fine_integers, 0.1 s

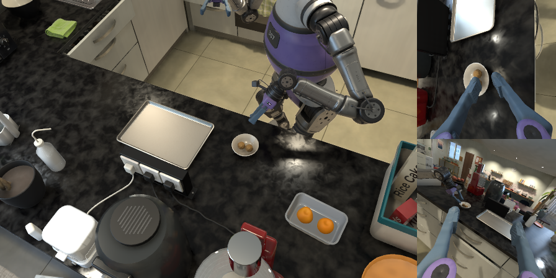R 394 -107 292, 37 92 -7, 92 -37 12, 100. L 401 362 104, 65 5 -76, -43 -80 -42, 22. Camera 735 1185 1232, -10 -57 -81, -95 30 -10
39361,-10721,29247,-15094,-11496,-15215,10000,40102,36231,10400,-25913,8352,-9395,2243

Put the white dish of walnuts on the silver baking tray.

39360,-10720,29247,-15083,-11497,-15212,10000,41081,36483,8424,-25316,8393,-8013,2243
